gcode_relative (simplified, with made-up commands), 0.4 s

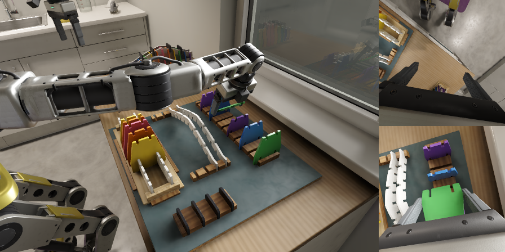R 577 -430 98, 16 35 -92, 91 -42 0, 96. L 391 104 294, 0 0 -100, 0 100 0, 110. Base. Camera 1 -747 528, 60 51 -61, 62 -79 -5

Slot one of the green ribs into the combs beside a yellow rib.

T1 G91 G1 X-45.6 Y44.6 Z44.9 A-9.2 B4.4 C0.1 S86.1
